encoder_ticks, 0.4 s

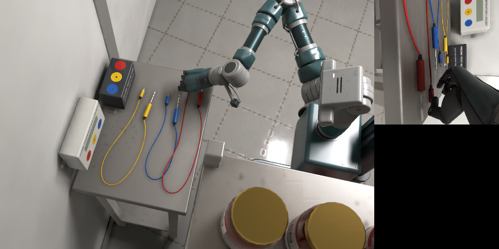R joints 121 57 -117 135 -133 73 -142, 500 -175 14, 38 -51 -77, 80 59 1, 11, tips 17 28 106, 17 66 108, 6 43 74, -10 40 66, -21 39 60. Torso joints 519. Base. Camera 392 529 1211, 6 -41 -91, -98 -22 3
3428,2693,713,3588,539,2874,431,11,17,28,106,17,66,108,6,43,74,-10,40,66,-21,39,60,519,0,0,2048

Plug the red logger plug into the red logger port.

3406,2696,703,3592,505,2866,441,11,17,28,106,17,66,108,6,44,74,-10,40,66,-21,39,60,519,0,0,2048
